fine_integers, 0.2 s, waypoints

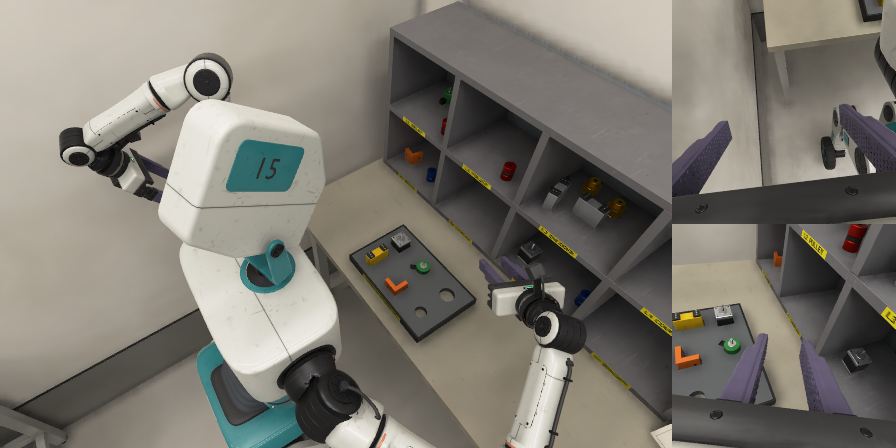R 524 -165 1045, 37 77 -52, 90 -43 0, 39. L -2 402 1101, 53 2 -85, 4 -100 0, 128. Camera -10 -433 1847, 29 55 -78, 85 -52 -5
52415,-16499,104466,-19973,-12560,-11288,3856,-205,40165,110124,-30087,-636,-8670,12800

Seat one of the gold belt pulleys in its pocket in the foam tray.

54868,-16307,106554,-20742,-11544,-11852,3856,-183,40182,110115,-30093,-613,-8673,12800
